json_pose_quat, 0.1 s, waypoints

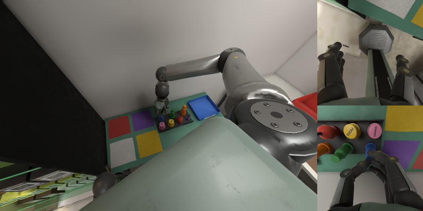R 451 -294 133, 1 0 -100, 19 98 0, 0, tips 0 -7 144, 23 3 146, 0 8 146, -23 2 146. L 211 106 102, 0 0 -100, 0 -100 0, 126, tips 0 76 145, 23 -74 147, 0 -74 147, -23 -74 147. Base. Camera 107 -46 807, 48 -32 -82, -55 -83 0
{"right": {"position": [0.451, -0.294, 0.133], "rotation": [0.004, 0.094, 0.996, 0.002], "gripper": 0.000, "thumb": [0.000, -0.007, 0.144], "index": [0.023, 0.003, 0.146], "middle": [0.000, 0.008, 0.146], "ring": [-0.023, 0.002, 0.146]}, "left": {"position": [0.211, 0.106, 0.102], "rotation": [0.001, -1.000, 0.000, -0.001], "gripper": 0.126, "thumb": [0.000, 0.076, 0.145], "index": [0.023, -0.074, 0.147], "middle": [0.000, -0.074, 0.147], "ring": [-0.023, -0.074, 0.147]}, "base": [0.000, 0.000, 0.000]}

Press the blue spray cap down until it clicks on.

{"right": {"position": [0.450, -0.295, 0.127], "rotation": [-0.001, 0.090, 0.996, 0.006], "thumb": [0.000, -0.005, 0.143], "middle": [0.000, 0.005, 0.146], "ring": [-0.023, 0.003, 0.146]}, "left": {"position": [0.211, 0.105, 0.102], "rotation": [0.001, -1.000, 0.000, 0.000]}}
